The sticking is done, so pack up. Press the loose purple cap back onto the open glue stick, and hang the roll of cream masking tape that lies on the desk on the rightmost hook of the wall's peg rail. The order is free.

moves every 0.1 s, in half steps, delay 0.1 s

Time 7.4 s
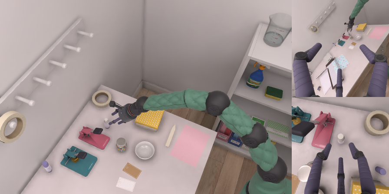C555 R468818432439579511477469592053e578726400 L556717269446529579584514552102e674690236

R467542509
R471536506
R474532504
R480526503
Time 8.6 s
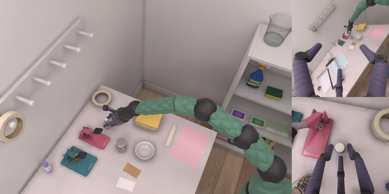C555 R459829434440579511477469592033e569740401 L556717269446530579584514552102e674690236

R502496500500500500490
R502496500500500500490
R502496500500500500490
hold
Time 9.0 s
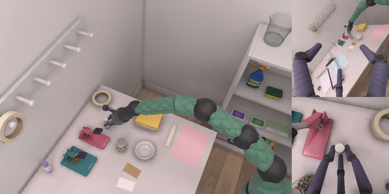C555 R459829435440579511477469592028e569740401 L556717269446530579584514552102e674690236

hold
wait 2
R521482491
R542472482
R576470469
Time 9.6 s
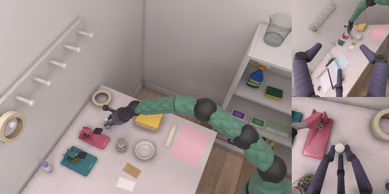C555 R460829434440579511477469592028e569739401 L556717269447530579584514552102e674690236

R603480457500502500500
R618492450
R616498451
R591512462
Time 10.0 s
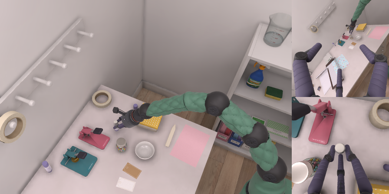C555 R475825428439578512478469592028e579725399 L556717269447530579584514552102e674690236

R561522475498500498522
R532520487
hold
hold
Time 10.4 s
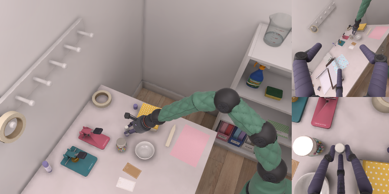C555 R487829423440579512478469593028e585720399 L556717269447530579584514552102e674690236

R504496501
hold
hold
hold
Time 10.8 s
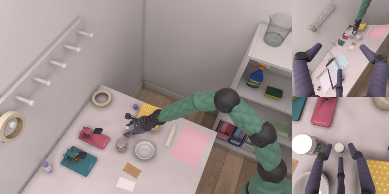C555 R487829423440579512478470593050e585720399 L556717269447530579584514552102e674690236

hold
R516472496
R529444494
R539406492
R540388496502498500500
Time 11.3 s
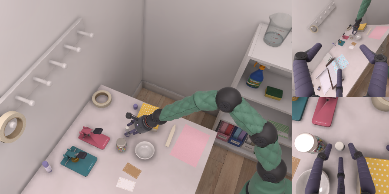C555 R489826422440579511478470593050e588717398 L555718269447530579584514552102e674690236

R530396514507492493500
R521420533512484484500
R510456557515478476500
R505484572518474471500
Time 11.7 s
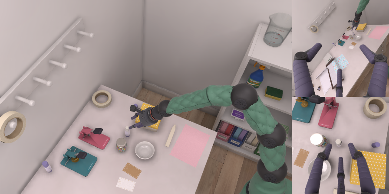C555 R495809424442580512473467591050e597707395 L556717269446529579584514552102e674690236

R503504578518470471500
R503510578518468471500
R505512578518466469500
R505512578516466469500
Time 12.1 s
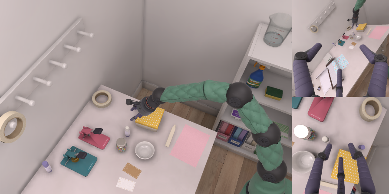C555 R495808437454588511452465580050e593711399 L556717269446530579584514552102e674690236

R504516582514466470500
R504520584512466470500
R504524582512464470500
R503526578510464472500
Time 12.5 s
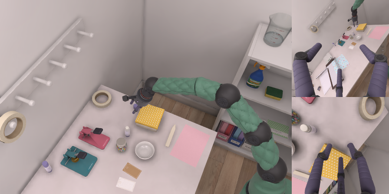C555 R495812451469594511430470565050e585721405 L556717269446529579584514552102e674690236

R504528566507468477500
R504530552505474481500
R503524536504482485500
R503516522503488492500
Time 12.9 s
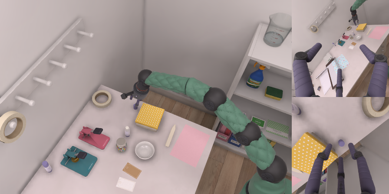C555 R496816462481598510416478550050e578735410 L556717269446529579584514552102e674690236

R504508512501494496500
R503504506502496498500
hold
hold
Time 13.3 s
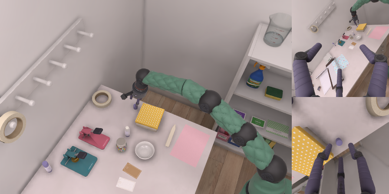C555 R496820466486598510412483543050e575741411 L556717269446529579584514552102e674690236

hold
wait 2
R500518500500502500496
R498542502
R498562502
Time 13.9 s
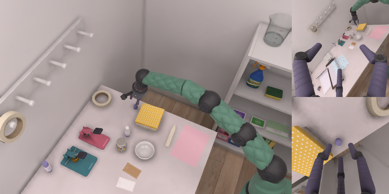C555 R496820467486598511411483543050e575742411 L556717269447530579584514552102e674690236

R498564502
R498556502500500500500
R500546500
R502530500
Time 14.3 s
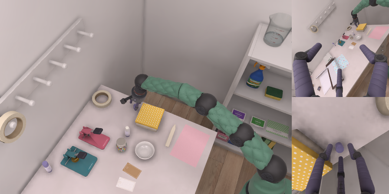C555 R495832467486599510412483544046e573749413 L556717269447530579584514552102e674690236

hold
hold
R502496498500500500460
R502496498500500500460
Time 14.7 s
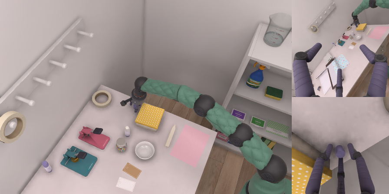C555 R495836468487599510412483544046e572751413 L556717269446530579584514552102e674690236

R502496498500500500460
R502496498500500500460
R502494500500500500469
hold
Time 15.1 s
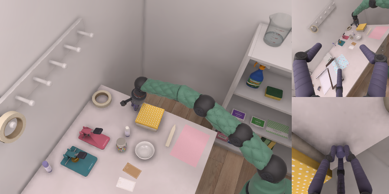C555 R495836467487599510412484544025e572751413 L556717269446530579584514552102e674690236

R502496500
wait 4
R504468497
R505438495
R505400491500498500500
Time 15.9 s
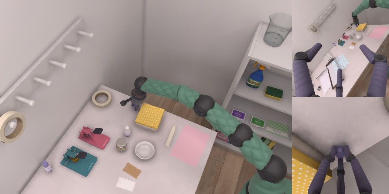C555 R495836467487599510412484544024e572751413 L556717269447530579584514552102e674690236

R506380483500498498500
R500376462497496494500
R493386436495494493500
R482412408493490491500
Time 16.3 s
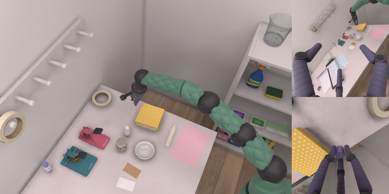C555 R495818465487599510411484543026e574741410 L556717269446529579584514552102e674690236

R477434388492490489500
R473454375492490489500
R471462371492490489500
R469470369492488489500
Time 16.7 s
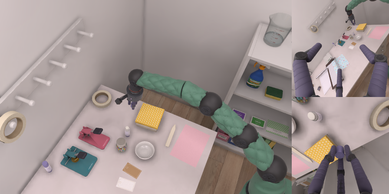C555 R491805447493600506408491538026e573734403 L556717269446530579584514552102e674690236

R470478375492490489500
R478506404495492491500
R487534441
R498544472
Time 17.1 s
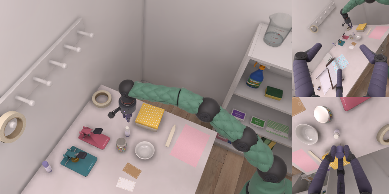C555 R485802426499600502406498533024e568732395 L556717269446530579584514552102e674690236

R501536490498498500500
R502518498
R504508499
R504502499
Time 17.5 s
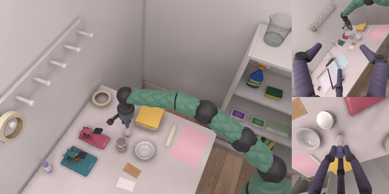C555 R485809423500600500405500531024e567734394 L556717269446530579584514552102e674690236

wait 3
R502496498
hold
hold
R502496500
hold
hold
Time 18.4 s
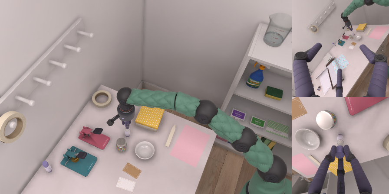C555 R485810423500600500405500531024e567734394 L556717269447530579584514552102e674690236

hold
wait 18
R502514498
R500530498
R502538500
